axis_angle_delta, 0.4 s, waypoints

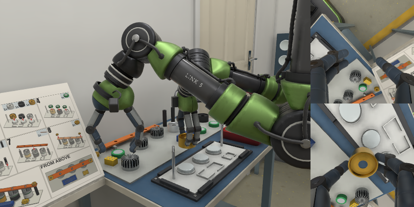R 426 82 80, 0 -1 -100, -84 55 -1, 46, tips 0 -32 145, 12 32 147, -12 31 147. L 432 352 144, 0 -1 -100, 70 71 -1, 53, tips 0 36 146, 12 -35 146, -12 -35 146. Base. Camera 2 701 375, 64 -73 -24, -75 -66 -4

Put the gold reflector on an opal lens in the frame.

right position: -3.8 6.2 -2.2; rotation: 0.16 0.04 0.99 2.6; gripper: 3.2; thumb: 0.0 1.5 -0.4; index: 0.0 -1.3 -0.3; middle: 0.0 -1.2 -0.3
left position: 0.5 3.4 -1.6; rotation: 0.11 -0.01 0.99 5.2; thumb: 0.0 -0.1 -0.1; index: 0.0 0.0 0.0; middle: 0.0 0.0 0.0
base: 0.1 0.0 0.0
